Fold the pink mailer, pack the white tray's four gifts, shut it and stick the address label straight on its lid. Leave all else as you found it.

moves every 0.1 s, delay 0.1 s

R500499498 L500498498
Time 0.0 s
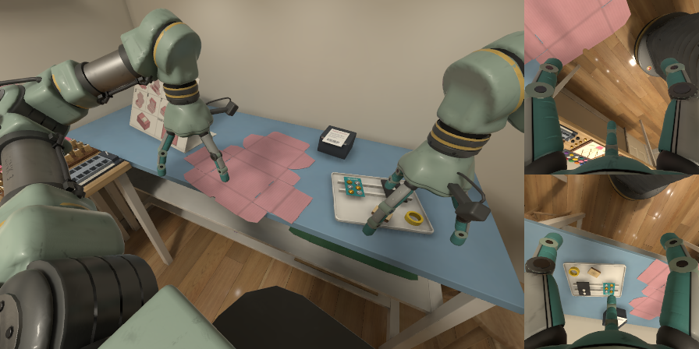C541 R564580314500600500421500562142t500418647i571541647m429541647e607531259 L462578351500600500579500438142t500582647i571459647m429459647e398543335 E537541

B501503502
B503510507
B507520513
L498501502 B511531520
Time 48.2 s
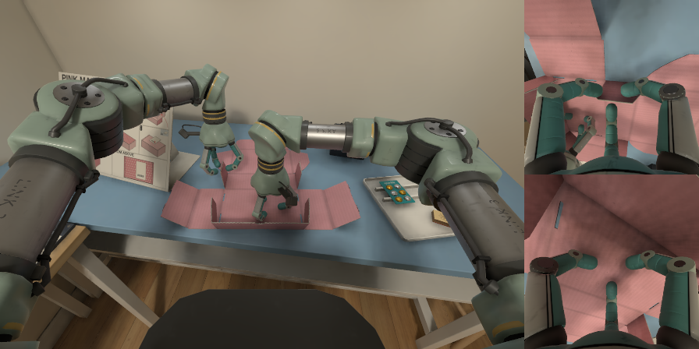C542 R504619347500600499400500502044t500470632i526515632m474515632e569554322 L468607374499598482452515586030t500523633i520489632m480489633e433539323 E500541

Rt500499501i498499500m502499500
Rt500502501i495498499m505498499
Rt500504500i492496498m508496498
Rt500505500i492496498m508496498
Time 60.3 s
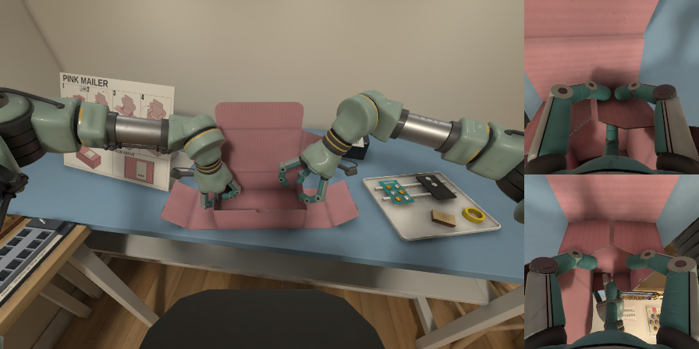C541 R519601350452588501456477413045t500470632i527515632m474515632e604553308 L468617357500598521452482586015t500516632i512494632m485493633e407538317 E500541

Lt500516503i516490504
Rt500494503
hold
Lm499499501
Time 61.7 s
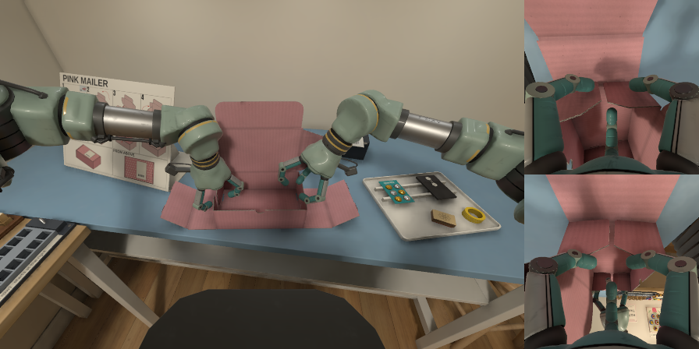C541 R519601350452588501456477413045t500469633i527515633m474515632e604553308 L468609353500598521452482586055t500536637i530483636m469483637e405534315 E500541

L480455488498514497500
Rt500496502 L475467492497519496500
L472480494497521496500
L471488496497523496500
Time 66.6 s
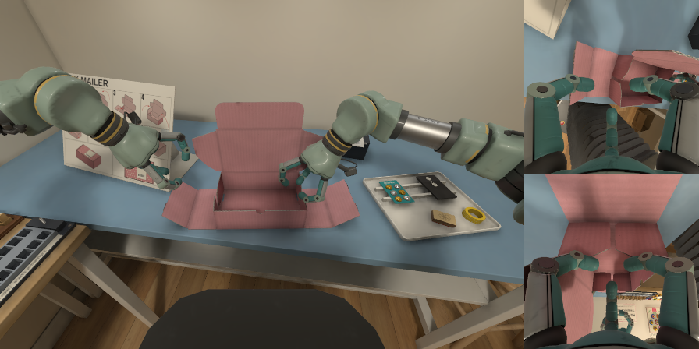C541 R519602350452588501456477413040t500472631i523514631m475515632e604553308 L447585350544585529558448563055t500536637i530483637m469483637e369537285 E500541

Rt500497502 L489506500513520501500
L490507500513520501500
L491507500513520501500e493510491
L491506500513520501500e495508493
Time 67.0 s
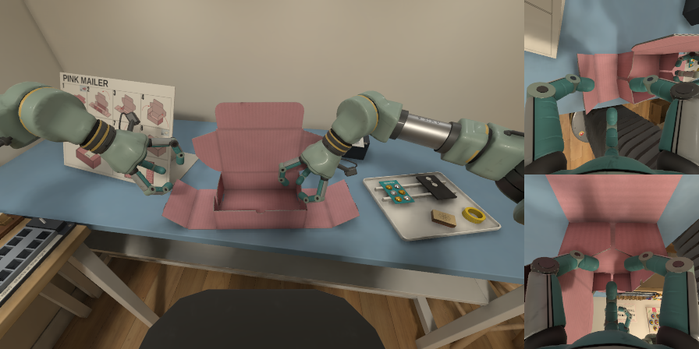C541 R519602350452588501456477413041t500472631i524514631m474515632e604554308 L443588350551581531570441539055t500536637i530483637m469483637e365542281 E500541

L491506500513519501500
L491507500513519501500
L491508500513520501500
L491510500513520500500
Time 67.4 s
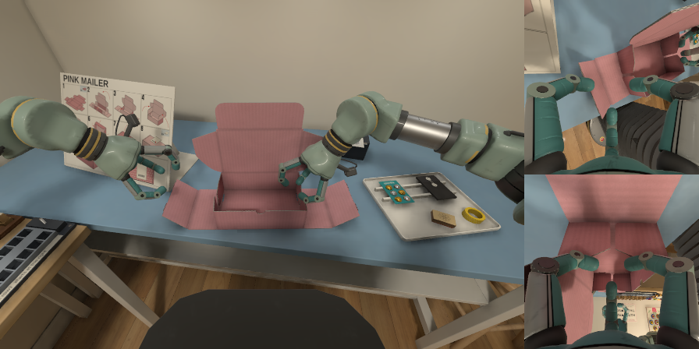C541 R519602350452588501456477413041t500472631i524514631m474515632e604554308 L440590350557576530577438513055t500536637i530483637m469483637e363545277 E500541

L493514501513520499500
L496525500511518497500
L500534500509515495500
L502528500506509496500
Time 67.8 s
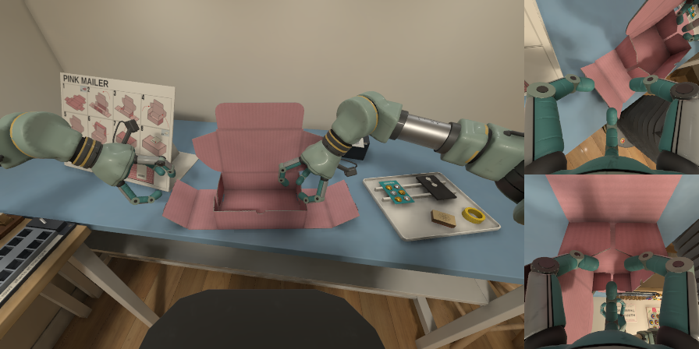C541 R519602350452588501456477413041t500472631i524514631m474515632e604554308 L438595351564572527576437486055t500536637i530483637m469483637e362550276 E500541

L502515500
hold
L501500499
L501499499
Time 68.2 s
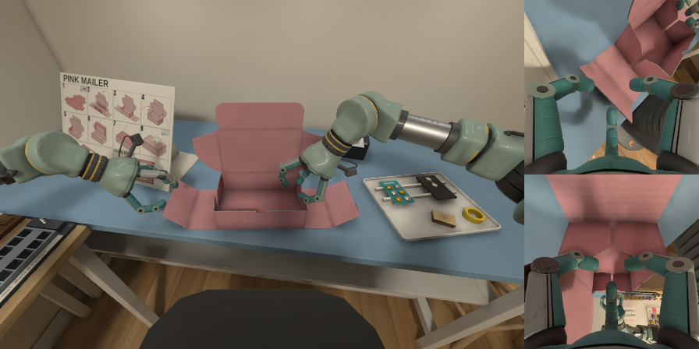C541 R519602350452588501456477413041t500472631i524514631m474515632e605554308 L438602351569568525572435477055t500536637i530483637m469483637e362554276 E500541

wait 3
L502498499500501500500
L503498500
hold
L502499500
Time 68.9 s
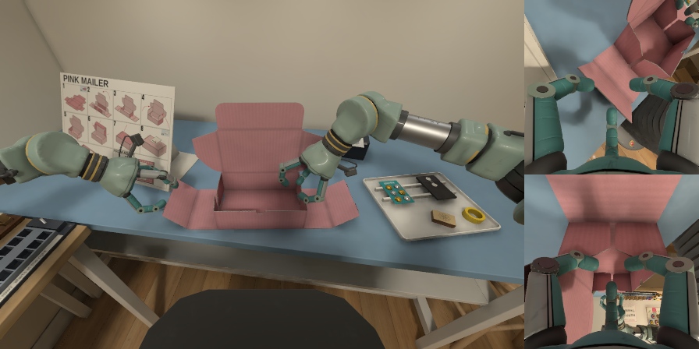C541 R519602350452588501456477413041t500472631i524514631m474515632e604554308 L439602351569568525572435476055t500536637i530483637m469483637e362554276 E500541

L501499499
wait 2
L502482499499497500500t500505507i508495510m493496510
L503467499497494500500t500515509i513492509m487492509
L506462499495489500500t500514508i512493507m488493507
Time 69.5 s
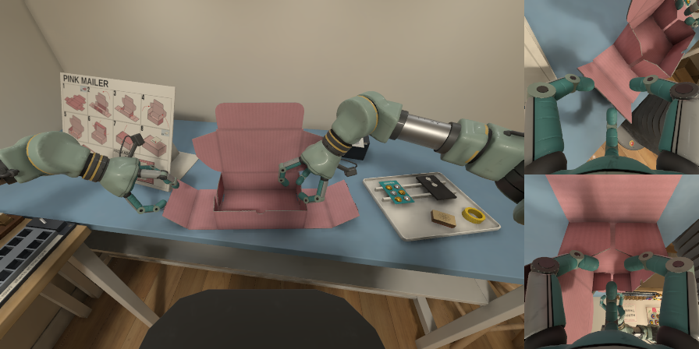C541 R519602350452588501456477413041t500472631i524514631m474515632e605554308 L439602351569568525572435477059t500537639i533481640m467481640e362554276 E500541

L509472498493484500500i507496502
L511484498491480500500e502486502
L511490499490479500500t500501500m499499500e503486504
L511493499490479500500t500501500e505486507
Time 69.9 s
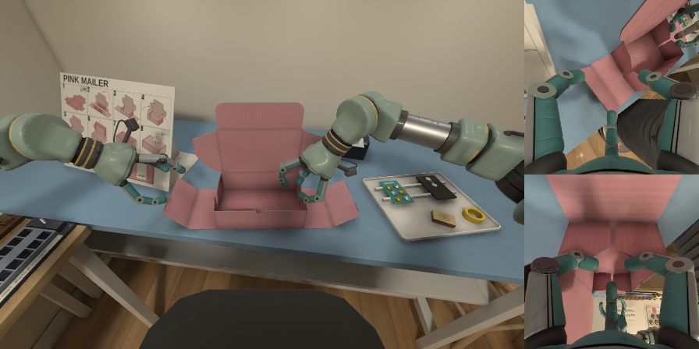C541 R519602351452588501456477413041t500472631i524514631m474515632e604554308 L441592351565570531575434494086t500551647i544474646m456475647e361549275 E500541

L511495499490478500500
L511496498490478500500
L511497498490478500500
L511497499490478500500
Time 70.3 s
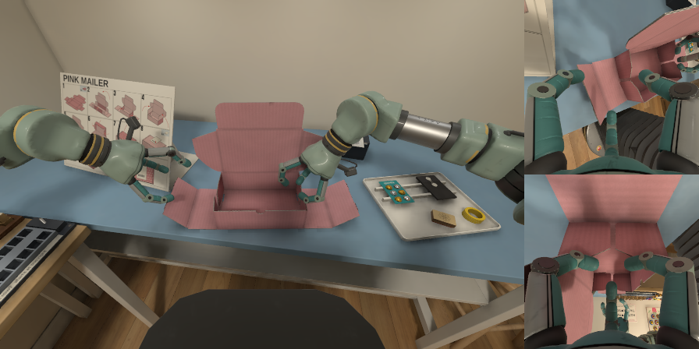C541 R519602351452588501456477413041t500472631i524514631m474515632e604554308 L444590351556574538573435520088t500552647i545474646m455474647e363545277 E500541

L511498499489478501500
L511498499489478501500
L511498499490478501500
L511497499490478500500
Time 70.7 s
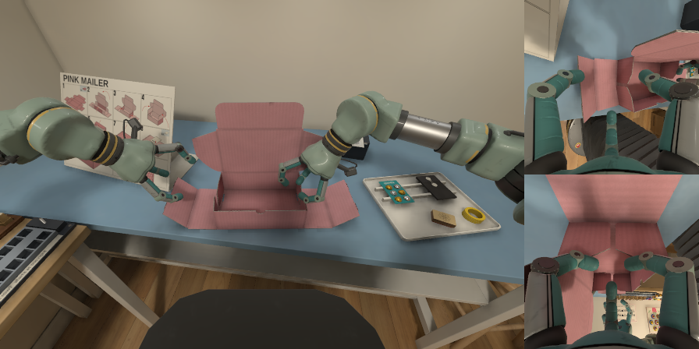C541 R519602351452588501456477413041t500472631i524514631m474515632e604554308 L447590350545579541565439545088t500552647i545474646m455474647e366541281 E500541

L511498499490479500500e516485519
L511498499490479500500
L511498499490479501500
L511498499490478501500
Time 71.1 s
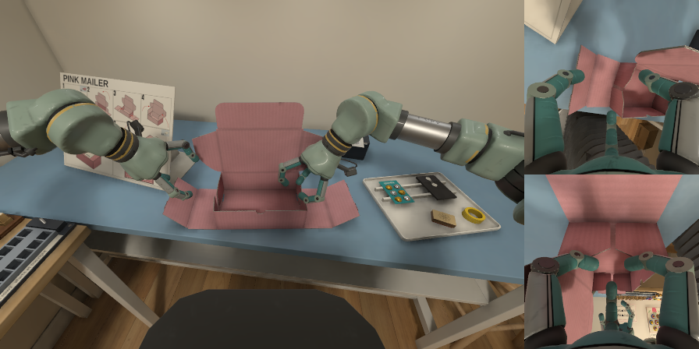C541 R519602350452588501456477413041t500472631i524514631m474515632e604554308 L450590350535584541551446567088t500552647i545474646m455474647e371536287 E500541

L510498499490478500500
L510498499490478500500
L510498499490478500500
L511498500490479501500
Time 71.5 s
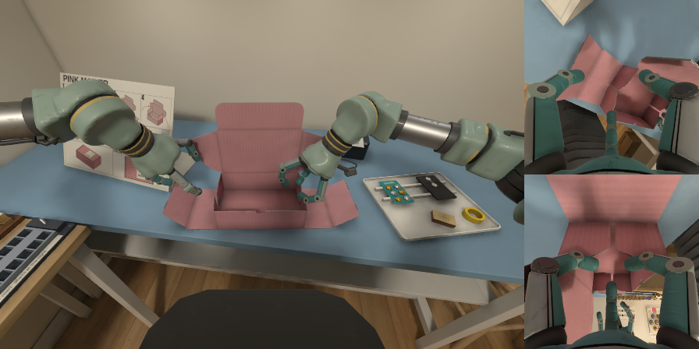C541 R519602350452588501456477413041t500472631i524514631m474515632e604554308 L453590350524589539532455583088t500552647i545474646m455474647e377532293 E500541

L511498500490479501500
L511498500490479500500
L511498499490478500500
L511498500490478500500e524490516
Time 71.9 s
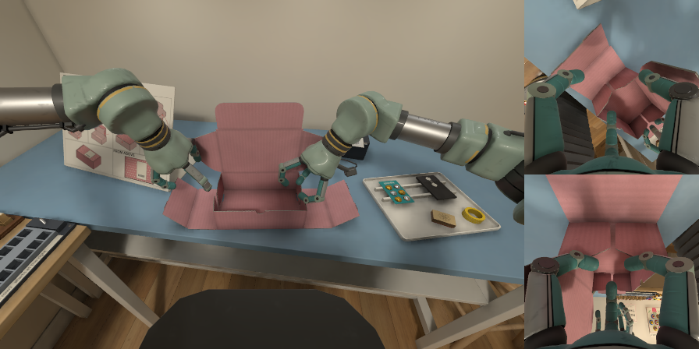C541 R519602350452588501456477413041t500472631i524514631m474515632e604554308 L456590350515593533510466593088t500552647i545474646m455474647e384529299 E500541

L511498500489479501500
L510498500489479501500
L510499500490479500500
L510500500490478500500
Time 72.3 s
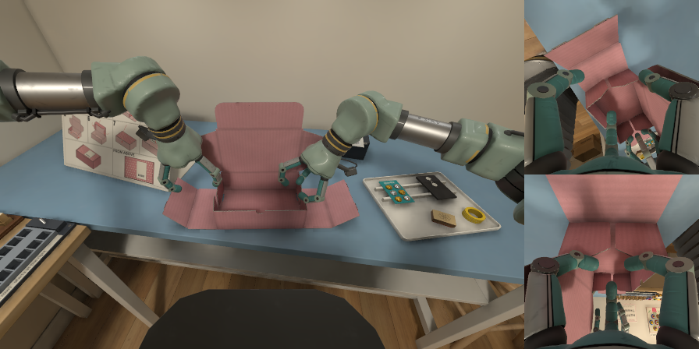C541 R519602350452588501456477413041t500472631i524514631m474515632e604553308 L459589350507597524486477596088t500552647i545474646m455474647e393525305 E500541

L512502499490478500500
L513504500490478501500
L515509500491480501500
L516521500493485500500
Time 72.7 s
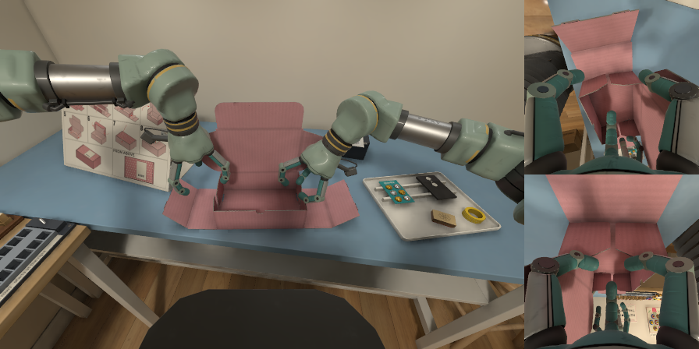C542 R519602350452588501456477413041t500472631i524514631m474515632e604553308 L463590349502599513462488592088t500552647i545474646m455474647e400524309 E500541

L517533500496491500500
L513538499
L509534500
L509522499
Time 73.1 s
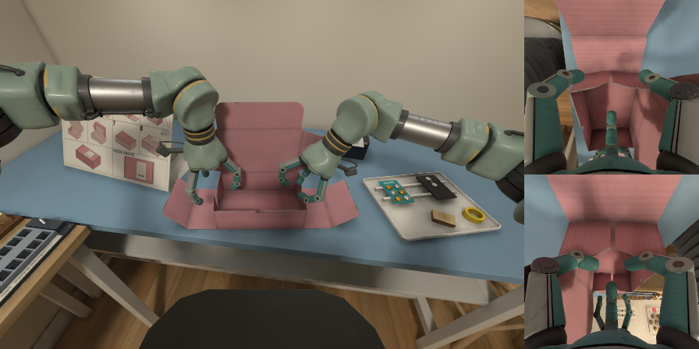C542 R519602350452588501456477413041t500472631i524514631m474515632e604553308 L468599349500600507449494586088t500552647i545474646m455474647e406530314 E500541

L513510499
L517502500
L519499500
L520499500
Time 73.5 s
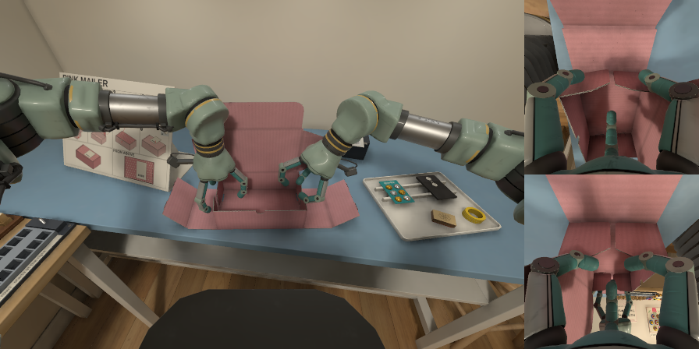C542 R519602350452588501456477413041t500472631i524514631m474515632e604553308 L472605349500600507449494586088t500552647i545474646m455474647e409533316 E500541

L519499499
L520499499
L520499500
L520499500
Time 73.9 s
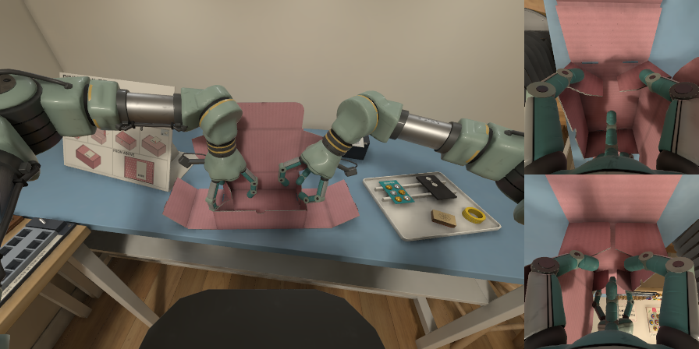C542 R519602350452588501456477413041t500472631i524514631m474515632e604553308 L478605349500600507449494586089t500553647i546475646m455474647e414534319 E500541

L518499500
L513499499i498498500
hold
hold
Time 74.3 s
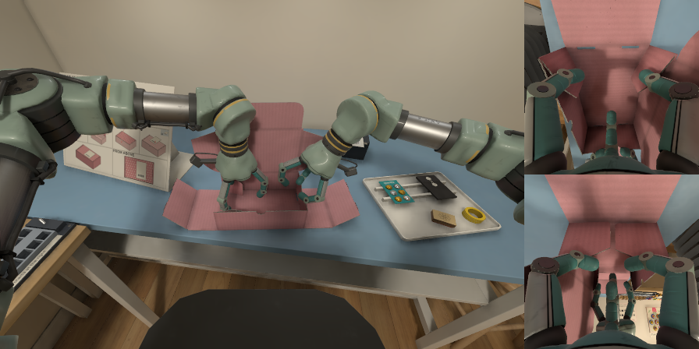C542 R519602350452588501456477413041t500472631i524514631m474515632e604553308 L484605350500600507450494586088t500552647i545475647m455474647e420534320 E500541

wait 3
Li500499500
L498499499
hold
hold
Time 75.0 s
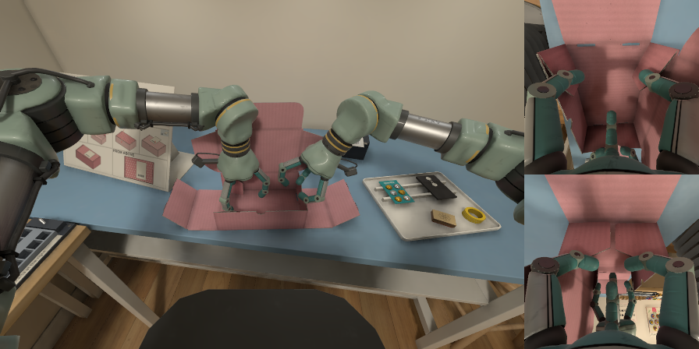C542 R519602350452588501456477413041t500472631i524514631m474515632e604553308 L485605349500600507450494586088t500552647i544474647m455474647e420534320 E500541

Li501500501
hold
Li501500500
hold
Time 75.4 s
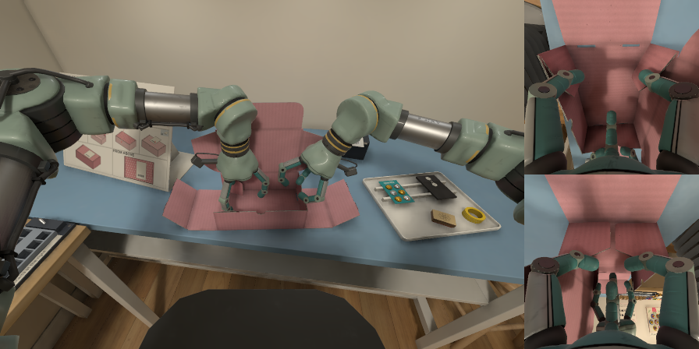C542 R519602350452588501456477413041t500472631i524514631m474515632e604553308 L484605349500600507450494586088t500552647i545474647m455474647e420534320 E500541

L495499500t500495500i497502500m504503500
L479499499t500488495i490506495m510506495
L463495499t500488494i490506494m510506494
L457482499t500491492i490506490m508504494
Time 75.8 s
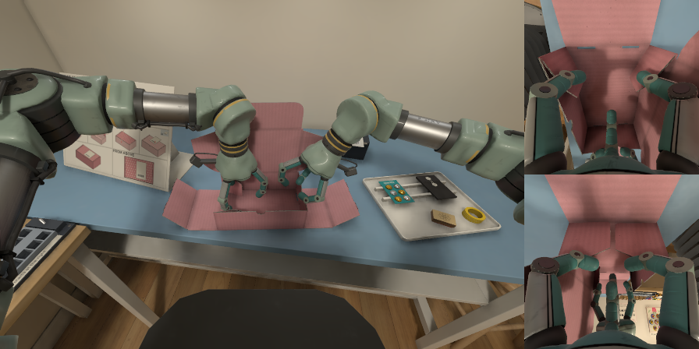C542 R519602350452588501457477413041t500472631i524514631m474515632e604553308 L483605349500600507450494586077t500546646i540476646m459477645e418534320 E500541

L461468499t500495494i495503494m505503494
L468457499t500493497i494503499m507504498
L471454498500502500500t500487496i485509496m517510494
L471461498500507498500t500500499i500500499m500500499
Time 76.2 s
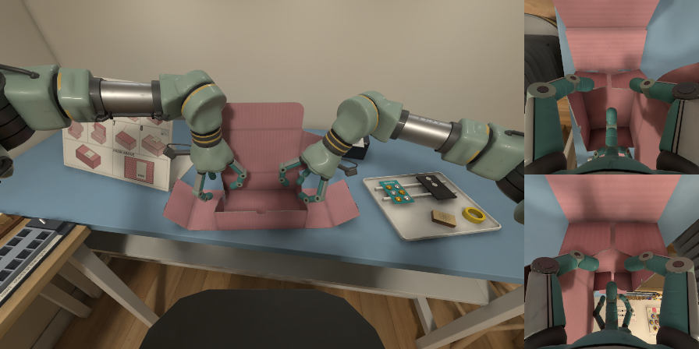C542 R519602350452588501456477413041t500472631i524514631m474515632e604553308 L471599350500600507449494586056t500536638i531482637m468482638e407529314 E500541

L470472498501514496500t500500502i496503496m504502497
L472484498502519495500t500507503i506497498m494496498
L476493498503521495500t500504500i506497501m495497501
L480498498503522495500
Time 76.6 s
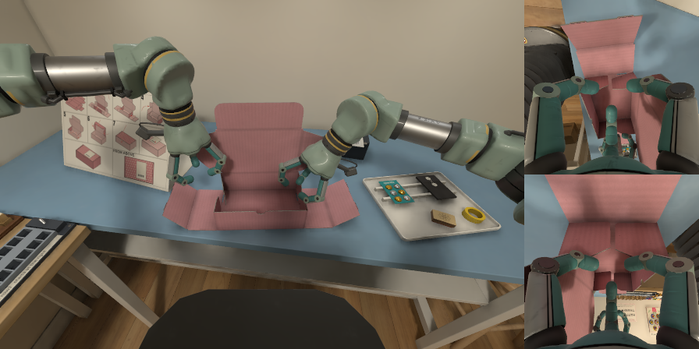C542 R519602350452588501456477413041t500472631i524514631m474515632e604553308 L460586349505600508460494592044t500533638i525486635m475485635e397524307 E500541

L482500498503523494500
L482501498502523494500
L481501498502523494500m499500500
L482501499503523494500
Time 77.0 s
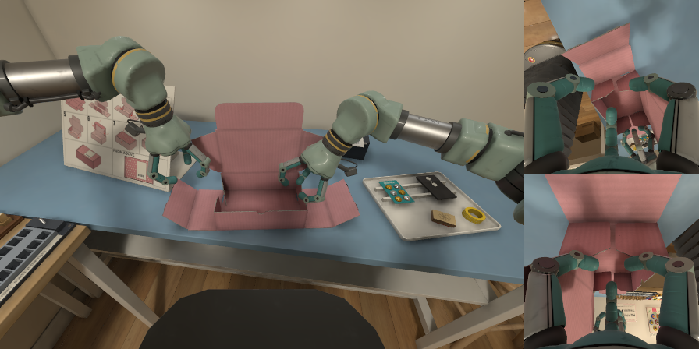C542 R519602350452588501456477413041t500472631i524514631m474515632e604553308 L454586349514599509485493599054t500536637i531483637m470483637e388527302 E500541

L482501499503523494500
L482501499503522494500
L482501498503522494500
L482501498503522494500e486507488
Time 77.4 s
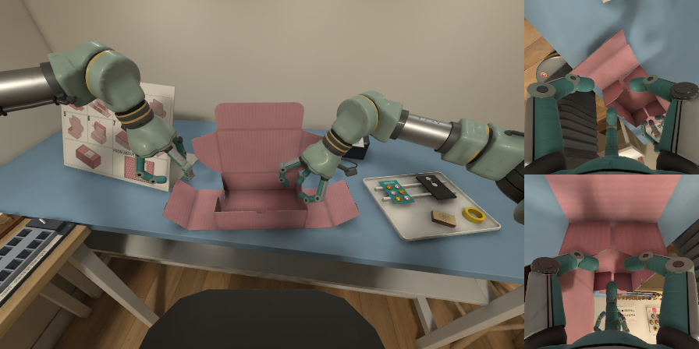C542 R519602350452588501456477413041t500472631i524514631m474515632e604553308 L448587349523597507511490599055t500536637i531483637m469483637e382531298 E500541

L482504498503523494500
L481510499503523494500
L482519499502521495500
L486533499501514496500
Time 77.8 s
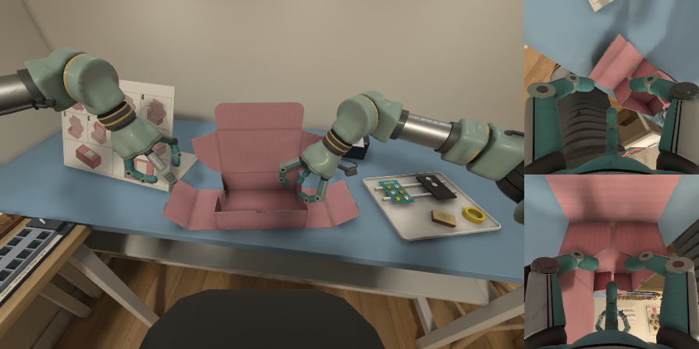C541 R520602350452588501456477413041t500472631i524514631m474515632e604553308 L442588348531595503536485592055t500536637i531483637m469483637e377534294 E500541

L491541499
L496533499
hold
L500504499
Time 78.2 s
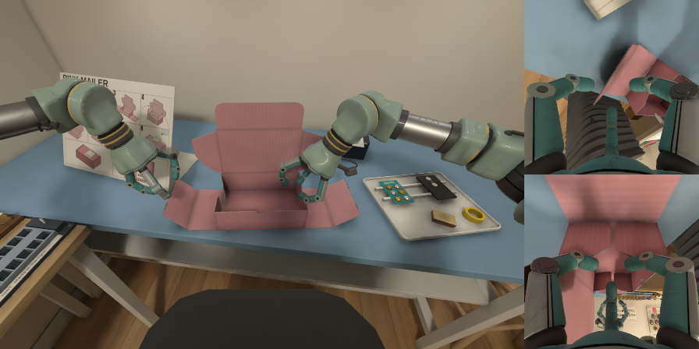C542 R520602350452588501456477413041t500472631i524514631m474515632e604553308 L438600348535594500546483587055t500536637i531483637m469483637e374541293 E500541

hold
hold
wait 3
L502498500
hold
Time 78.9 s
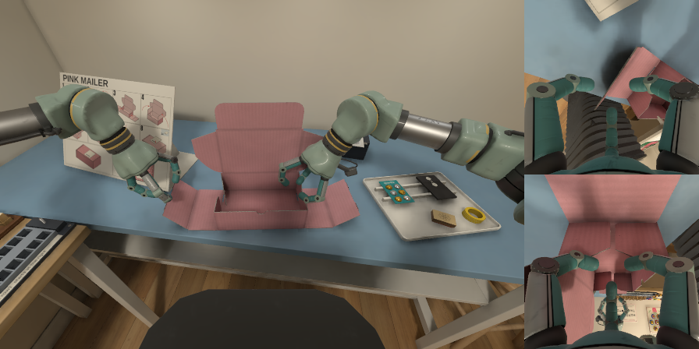C541 R520602350452588501456477413041t500472631i524514631m474515632e604553308 L438601348534594500546483587055t500536637i531483637m469483637e374542293 E500541

hold
hold
L501501499
L505514498
L510528498
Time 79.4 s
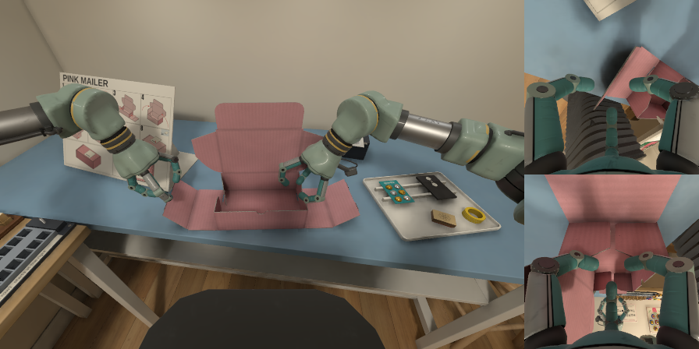C541 R520602350452588501456477413041t500472631i524514631m474515632e604553308 L438601348534594500546483587055t500536637i531483637m469483637e374542293 E500541

L517537498500499500500
L523535499
L532524499
L539511500501500499500
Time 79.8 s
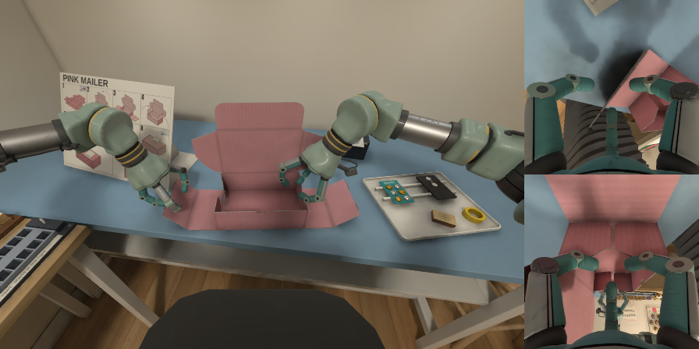C541 R520602350452588501456477413041t500472631i524514631m474515632e604553308 L443611348534594500545483587055t500536637i531483637m469483637e376547296 E500541

L537492500503500496500
L531476499506500493500
L525464498509500493500e500487498
L525460497512500496500e500484498
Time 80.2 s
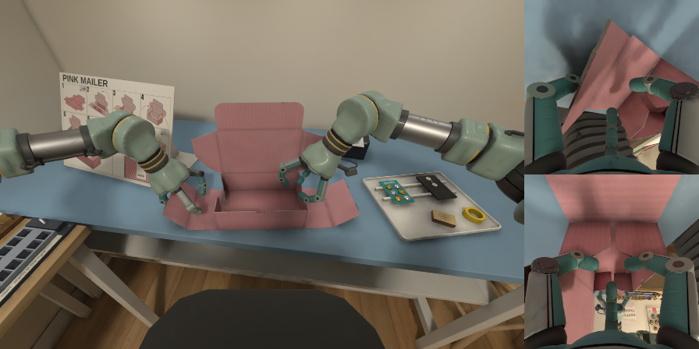C542 R519602350452588501456477413041t500472631i524514631m474515632e604553308 L454612348538593502545480587055t500536637i531482637m469483637e380548300 E500541

L530463498512499503500e512477508
L536468499511498510500i498500499e527470519
L542477500509497516500e546463530
L545484501507497520500
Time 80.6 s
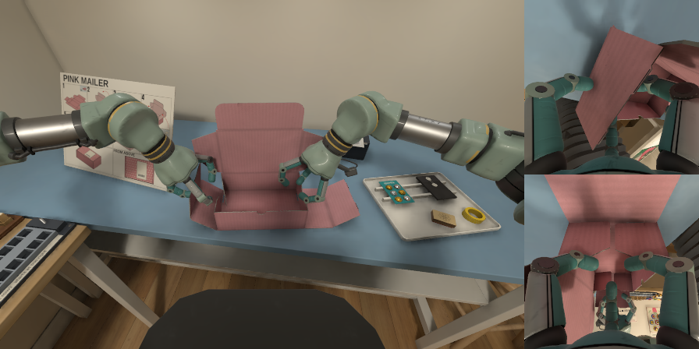C541 R520602350452588501456477413041t500472631i524514631m474515632e605554308 L464600348537592515544468584056t500536637i532482637m469483637e383541302 E500541

L543491501505496520500
L534494501504496517500i498501500
L504488500503498506500
L472479499503502495500
